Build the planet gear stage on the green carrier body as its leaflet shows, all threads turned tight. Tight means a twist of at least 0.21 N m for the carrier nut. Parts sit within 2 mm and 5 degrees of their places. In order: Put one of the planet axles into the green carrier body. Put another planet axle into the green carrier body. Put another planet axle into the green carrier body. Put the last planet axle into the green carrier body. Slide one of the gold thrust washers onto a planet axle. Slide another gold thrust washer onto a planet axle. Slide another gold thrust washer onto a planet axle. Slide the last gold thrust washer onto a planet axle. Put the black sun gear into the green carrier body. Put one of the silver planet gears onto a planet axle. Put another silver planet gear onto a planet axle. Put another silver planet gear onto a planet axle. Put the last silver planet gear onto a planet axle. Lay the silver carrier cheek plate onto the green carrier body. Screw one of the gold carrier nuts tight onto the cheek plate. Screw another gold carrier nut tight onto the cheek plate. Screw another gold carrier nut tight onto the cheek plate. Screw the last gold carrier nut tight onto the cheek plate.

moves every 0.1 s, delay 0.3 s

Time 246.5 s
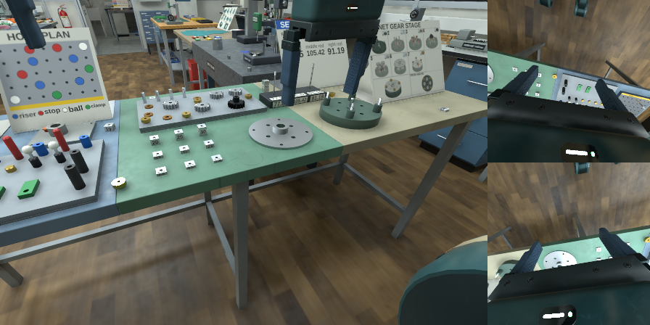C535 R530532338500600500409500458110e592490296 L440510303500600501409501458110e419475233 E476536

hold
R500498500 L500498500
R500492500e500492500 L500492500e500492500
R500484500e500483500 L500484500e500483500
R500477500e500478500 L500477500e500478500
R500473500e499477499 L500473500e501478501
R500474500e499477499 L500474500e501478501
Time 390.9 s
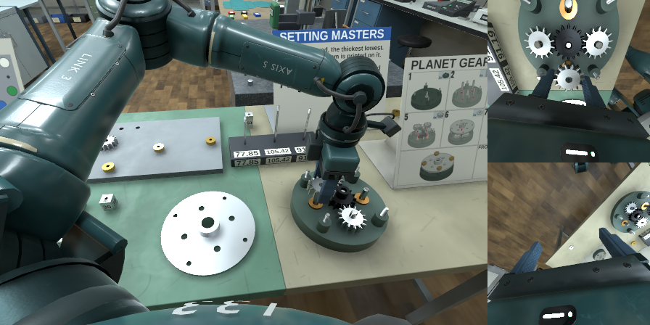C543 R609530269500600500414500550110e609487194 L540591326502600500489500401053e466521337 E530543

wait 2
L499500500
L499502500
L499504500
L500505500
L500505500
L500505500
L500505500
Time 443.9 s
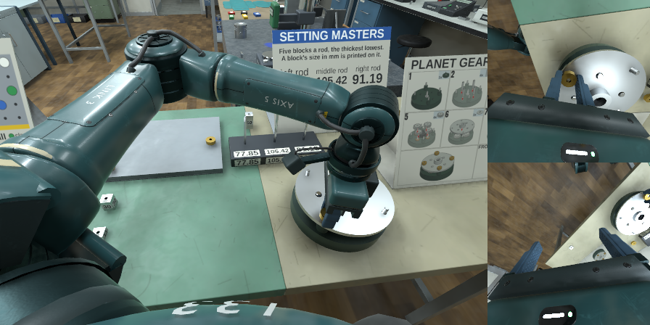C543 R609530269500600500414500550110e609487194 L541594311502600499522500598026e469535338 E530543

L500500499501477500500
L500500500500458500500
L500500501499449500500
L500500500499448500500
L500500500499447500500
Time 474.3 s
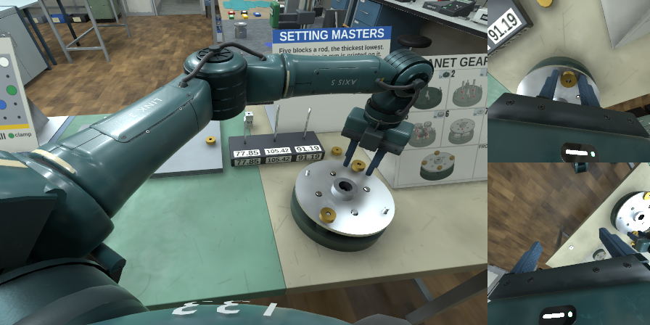C543 R609530269500600500414500550110e609487194 L566594344501600502588500452039e491538331 E530543

L500500500500443499500
L500500500500443499500
L500500500499444499500
L500500500499444499500
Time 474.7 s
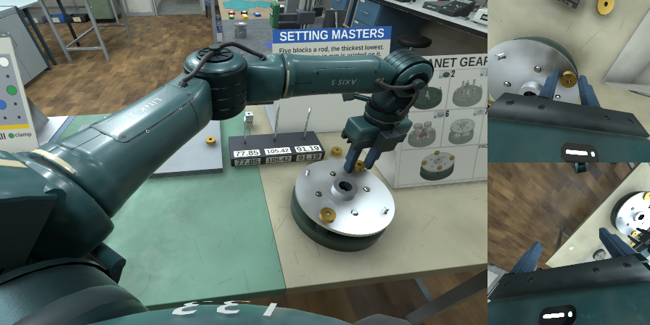C543 R609530269500600500414500550110e609487194 L566594344501600502594498533039e491538331 E530543

L500500500500447499479e501497500
L500500500500465500500
L500500499500489500500
L500501499500518500500
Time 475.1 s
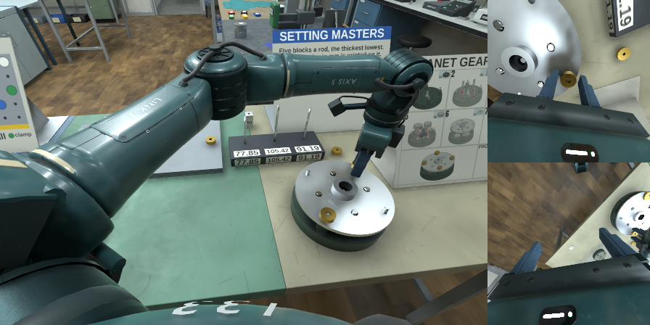C543 R609530269500600500414500550110e609487194 L566594344501600501539498592039e491538331 E530543

L500501500500541501500
L500501500500552501500
L500501500500554501500
L500501500500554501500
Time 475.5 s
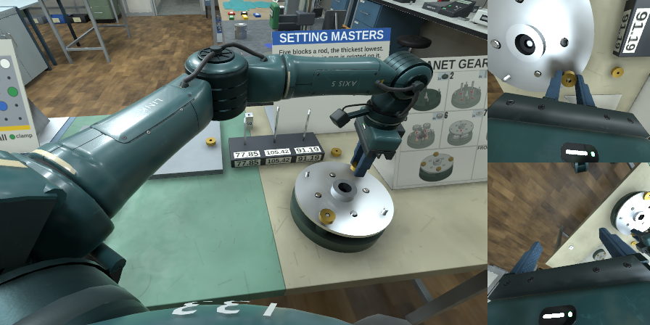C543 R609531269500600500414500550110e609487194 L566595344501600502520498598026e491538330 E530543

L500501501500553501500
L500501501500553501500
L500501501501554502500
L500501501501554502500
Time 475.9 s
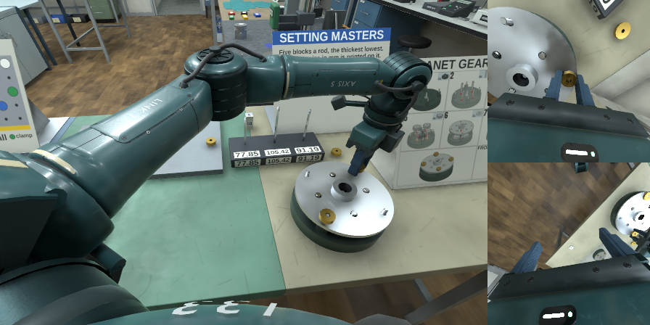C543 R609531269500600500414500550110e609487194 L566595344502600501583498556026e491538331 E530543

L500501501501553502500
L500501501500553501500
L501501501500554501500
L501501501501553502500
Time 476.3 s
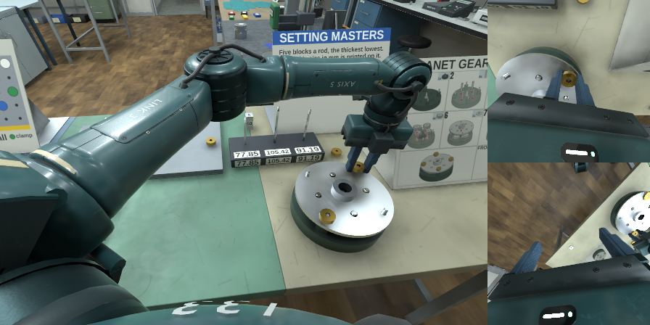C543 R609531269500600500414500550110e609487194 L566595344502600501598499481026e491539331 E530543

L501501501501553502500
L501501500501554501500
L501501500501554501500
L501501500501554501500
